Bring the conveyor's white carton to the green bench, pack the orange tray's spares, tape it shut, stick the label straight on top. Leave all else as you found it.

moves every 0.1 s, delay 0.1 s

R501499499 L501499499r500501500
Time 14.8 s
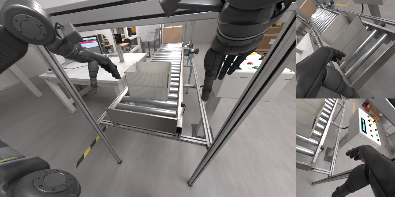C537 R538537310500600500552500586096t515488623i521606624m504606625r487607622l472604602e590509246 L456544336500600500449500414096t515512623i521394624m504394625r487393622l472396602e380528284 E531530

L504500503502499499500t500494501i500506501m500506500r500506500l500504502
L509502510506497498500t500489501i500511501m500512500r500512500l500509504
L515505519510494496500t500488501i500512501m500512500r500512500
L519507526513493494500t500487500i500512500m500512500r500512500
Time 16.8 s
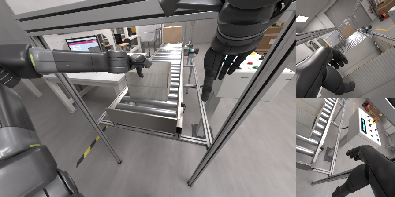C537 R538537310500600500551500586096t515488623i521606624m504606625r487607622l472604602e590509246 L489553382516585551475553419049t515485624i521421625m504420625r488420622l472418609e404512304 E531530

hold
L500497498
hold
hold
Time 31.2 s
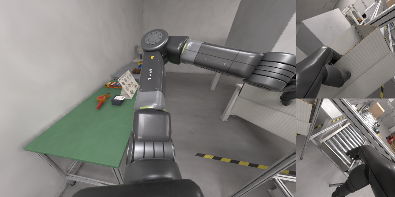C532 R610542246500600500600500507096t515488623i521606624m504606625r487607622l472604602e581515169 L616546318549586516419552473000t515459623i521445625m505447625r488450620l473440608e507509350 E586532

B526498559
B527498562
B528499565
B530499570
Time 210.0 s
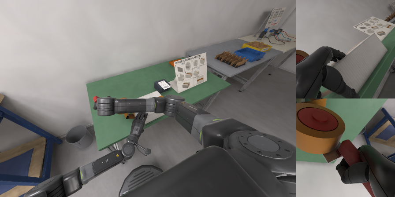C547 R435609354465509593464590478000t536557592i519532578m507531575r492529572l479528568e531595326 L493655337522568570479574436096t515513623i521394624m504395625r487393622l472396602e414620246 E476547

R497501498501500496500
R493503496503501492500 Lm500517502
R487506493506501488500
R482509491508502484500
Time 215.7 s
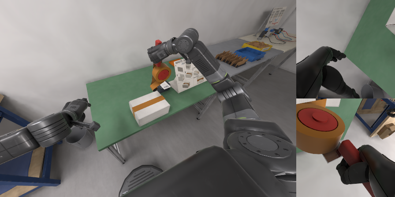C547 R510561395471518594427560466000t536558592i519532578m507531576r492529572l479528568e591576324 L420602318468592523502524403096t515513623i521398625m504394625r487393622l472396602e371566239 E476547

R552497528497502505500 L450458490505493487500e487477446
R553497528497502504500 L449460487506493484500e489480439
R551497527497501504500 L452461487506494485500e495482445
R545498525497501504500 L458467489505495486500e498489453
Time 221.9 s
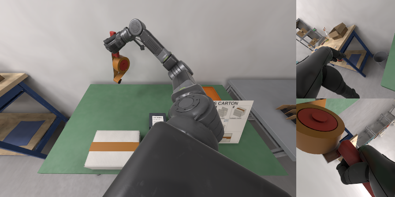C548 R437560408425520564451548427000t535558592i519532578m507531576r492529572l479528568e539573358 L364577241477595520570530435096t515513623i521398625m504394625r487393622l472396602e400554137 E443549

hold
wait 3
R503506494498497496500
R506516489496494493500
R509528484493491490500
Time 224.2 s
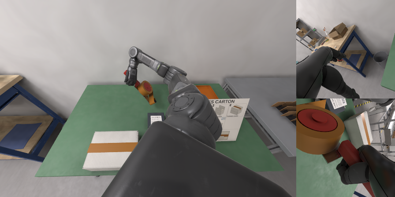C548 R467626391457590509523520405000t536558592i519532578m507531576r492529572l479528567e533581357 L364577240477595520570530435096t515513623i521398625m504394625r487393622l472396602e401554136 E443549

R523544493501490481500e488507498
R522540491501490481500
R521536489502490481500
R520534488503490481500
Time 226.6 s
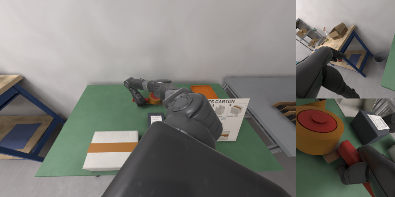C548 R487670383505600509563504423000t537555594i519533581m507533578r492531574l477529570e520593351 L364577240477595520570530435096t515513623i521398625m504394625r487393622l472396602e401554137 E443549

R500492499t485453529i503545543m498542542r496552546l498543540
R500494499t477439522i503559534m498548537r497550537l498550531
R501494500t484465509i499556510m499530517r499528514l498533510
R501495500t492489501i498523500m500516505r500513502l498518499
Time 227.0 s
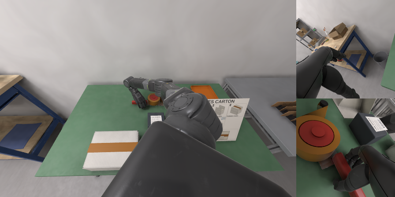C548 R487668383505599509563504423072t517499624i522593625m504579623r487580621l475580611e522592352 L364577240477595520570530435096t515513623i521398625m504394625r487393622l472396602e401554137 E443549

R500493500t499506500i499497500m500507502r500507501l498510498
R500481499500501501500t499506500i500487502m500506501r500507501
R500467499499503502500r500504500l499504499e516482509
R498457496496510503500t500501500m500502500e515475512
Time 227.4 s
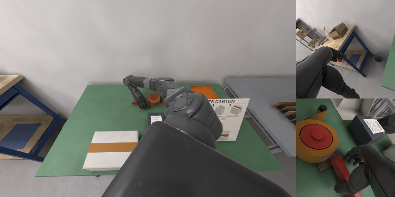C548 R487661383504600509562505422067t515506624i521589625m504587625r487587622l473590609e525589354 L364577240477595520570530435096t515513623i521398625m504394625r487393622l472396602e401554137 E443549

R494455493492519502500e508475511
R490457490489526502500e503479509
R487461489488529501500e502484506
R483461485486530501500e503489504
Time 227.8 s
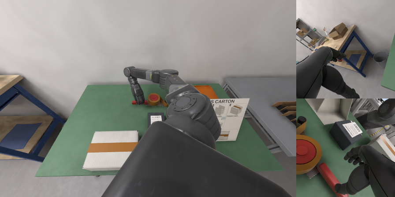C548 R484645379502600496536495407068t515505624i521588626m504588625r487588621l473590609e528581358 L364577240477595520570530435096t515513623i521398625m504394625r487393622l472396602e401554137 E443549

R478460479485529501500
R473459473484529501500
R470459470484529500500
R467461467483529500500
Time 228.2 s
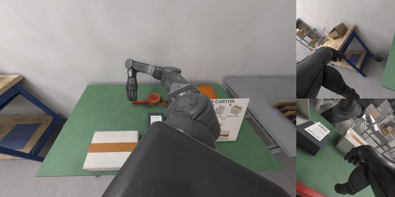C548 R475631370497598478502479402068t515505624i521588626m504588625r487588621l473590609e530579358 L364577240477595520570530435096t515513623i521398625m504394625r487393622l472396602e401554137 E443549

R465463465484528501500
R462467461485528503500
R459471457486529506500
R457476455488529508500
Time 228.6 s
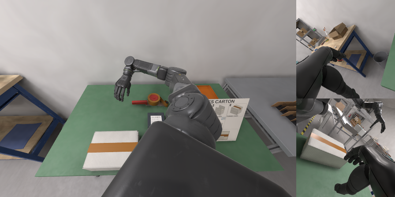C548 R460617356484591462468459415068t515505624i521588626m504588625r487588621l473590609e536580357 L364577240477595520570530435096t515513623i521398625m504394625r487393622l472396602e401554137 E443549

R457478453488529508500
R456480452489529509500e523501494
R455481452489529509500e517501495
R454484451490529509500
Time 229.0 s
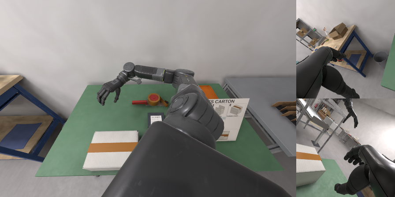C548 R440608336457581460442442443068t515505624i521588626m504588625r487588621l473590609e547581355 L364577240477595520570530435096t515513623i521398625m504394625r487393622l472396602e401554137 E443549

R455487452491528510500e501507497
R465492461495522509500
R476496474498515507500
R483499482500510505500
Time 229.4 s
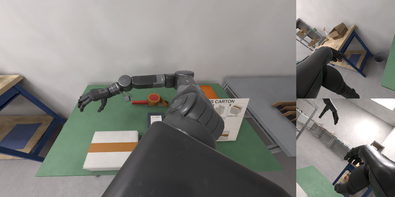C548 R426604323440574468435432466068t515505624i521588626m504588625r487588621l473590609e547582355 L364578240477595520570530435096t515513623i521398625m504394625r487393622l472396602e401554137 E443549

R485499483500509505500
R485498482500509505500
R484498481499509505500
R482498479499510505500e470473514
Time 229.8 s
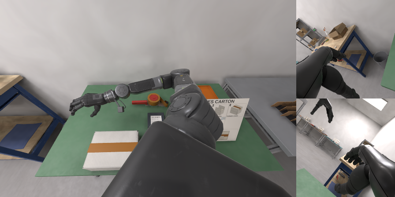C548 R420604316433570476435428474068t515505624i521588626m504588625r487588621l473590609e542581356 L364577240477595520570530435096t515513623i521398625m504394625r487393622l472396602e401554137 E443549

R480499478499511505500e465484509
R479502477499513505500
R478501476500513505500
R471501468500517507500
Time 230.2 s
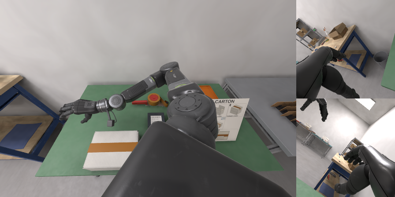C548 R411604308425564485437423486068t515505624i521588626m504588625r487588621l473590609e530575360 L364578240477595520570530435096t515513623i521398625m504394625r487393622l472396602e401554137 E443549

R462500459499521509500e431542475
R460501455498523509500e428551463
R465501461498520508500
R478499474499514506500
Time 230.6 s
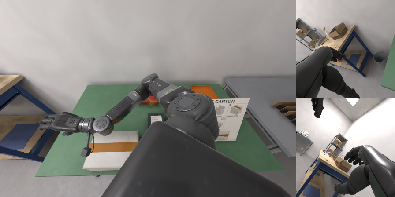C548 R397604294417556506444417503068t515505624i521588626m504588625r487588621l473590609e506588352 L364578240477595520570530435096t515513623i521398625m504394625r487393622l472396602e401554137 E443549

R491499489
hold
hold
hold
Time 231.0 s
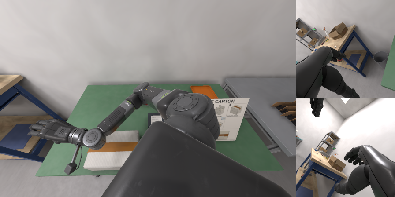C548 R393604289416553513448415508068t515505624i521588626m504588625r487588621l473590609e496595344 L364578240477595520570530435096t515513623i521398625m504394625r487393622l472396602e401554137 E443549

hold
hold
R501499501
hold
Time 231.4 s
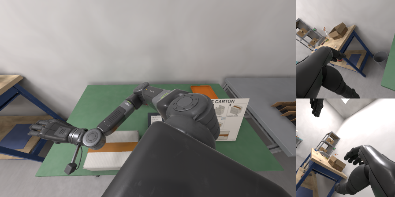C548 R393604289416553513448415508068t515505624i521588626m504588625r487588621l473590609e496595344 L364578240477595520570530435096t515513623i521398625m504394625r487393622l472396602e401554137 E443549

hold
hold
hold
hold
B497502495
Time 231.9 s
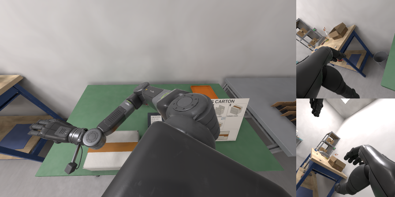C548 R393604290416553512448415508068t515505624i521588626m504588625r487588621l473590609e496595344 L364578240477595520570530435096t515513623i521398625m504394625r487393622l472396602e401554137 E443549

B489507484
B479513468
B469519454
B461525442
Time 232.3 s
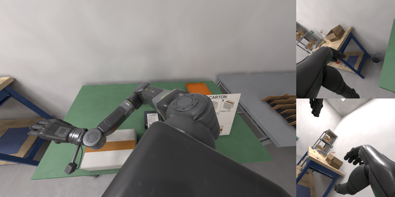C548 R394604289416553512448415508068t515505624i521588626m504588625r487588621l473590609e494595344 L365578240478595520570530435096t515513623i521398625m504394625r487393622l472396602e403554135 E443549

B456529433
B453531428
B452532426
B453532427
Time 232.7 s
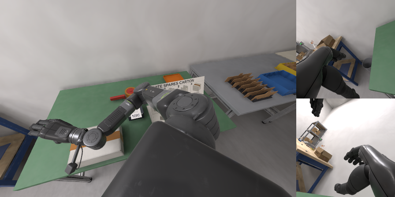C548 R393604289416552512448415507068t515505624i521588626m504588625r487588621l473590609e491595347 L364577240477595520570531435096t515513623i521398625m504394625r487393622l472396602e402554137 E443549

B456529432
B460526439
B467521450
B475516463
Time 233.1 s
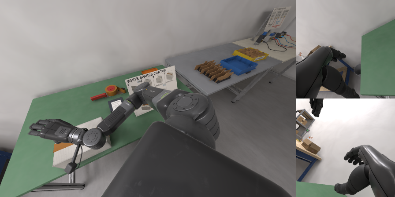C548 R393604290416552513448415507068t515505624i521588626m504588625r487588621l473590609e492595347 L364577240477595520570531436096t515513623i521398625m504394625r487393622l472396602e401554138 E443549

B486509478
hold
hold
hold
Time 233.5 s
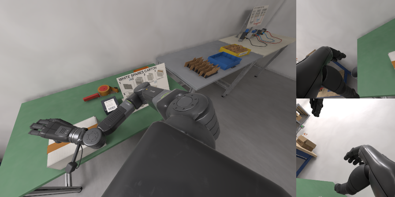C548 R393604290416553512448415508068t515505624i521588626m504588625r487588621l473590609e496595345 L364578241477595520570530435096t515513623i521398625m504394625r487393622l472396602e401554138 E443549

hold
hold
hold
hold
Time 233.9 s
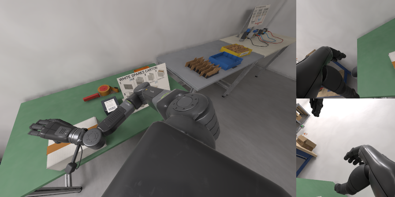C548 R393604289416553512448415507068t515505624i521588626m504588625r487588621l473590609e496595344 L364577240477595520570531436096t515513623i521398625m504394625r487393622l472396602e401554137 E443549

hold
hold
E505500
E525499
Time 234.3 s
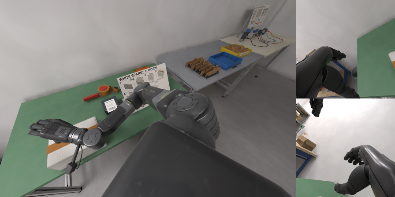C548 R393604290416553512448415508068t515505624i521588626m504588625r487588621l473590609e496595344 L364578240477595520570530435096t515513623i521398625m504394625r487393622l472396602e401554137 E443549

E557498
E590497
E611497
E613497
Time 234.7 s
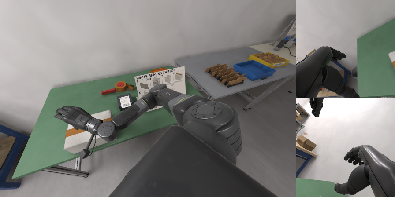C548 R410604314421553533451415520068t515505624i521588626m504588625r487588621l473590609e523595342 L370578273483595525552530420096t515513623i521398625m504394625r487393622l472396602e381554164 E457548

E596498
E563498
hold
hold
